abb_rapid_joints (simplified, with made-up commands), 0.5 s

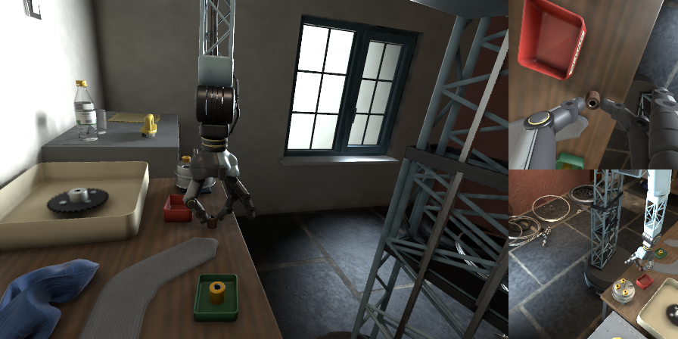R joints 59 77 10 110 57 -12 69, 381 -363 44, -1 1 -100, -100 3 1, 23, tips 0 -26 176, 30 107 171, 0 21 178, -30 95 176. Torso joints 869. Base. Camera 590 202 400, -46 -82 -35, -88 46 8
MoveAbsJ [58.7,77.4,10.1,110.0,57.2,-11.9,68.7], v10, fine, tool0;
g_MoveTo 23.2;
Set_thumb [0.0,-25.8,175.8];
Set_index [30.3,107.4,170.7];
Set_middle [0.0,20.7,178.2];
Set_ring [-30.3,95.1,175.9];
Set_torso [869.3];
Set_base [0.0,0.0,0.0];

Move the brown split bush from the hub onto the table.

MoveAbsJ [59.3,77.9,10.6,109.7,56.6,-12.5,68.9], v10, fine, tool0;
g_MoveTo 32.3;
Set_thumb [0.0,-31.7,175.8];
Set_index [30.3,107.6,170.6];
Set_middle [0.0,26.1,178.3];
Set_ring [-30.3,94.7,176.1];
Set_base [0.1,0.0,0.0];
